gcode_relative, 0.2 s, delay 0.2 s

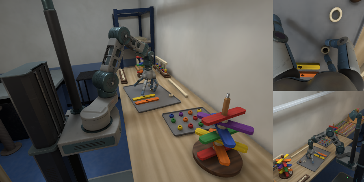R 439 377 26, 0 0 -100, 79 -61 0, 148, tips 0 -126 136, 41 0 157, 0 41 158, -126 0 136. Base. Camera 177 -643 498, 14 90 -42, 98 -19 -8

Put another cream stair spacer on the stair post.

G91 G1 X0.0 Y0.0 Z0.0 A0.0 B0.0 C0.0 S142.1
M100 (index) -3.6 0.0 1.3
M100 (middle) 0.0 -3.6 1.3
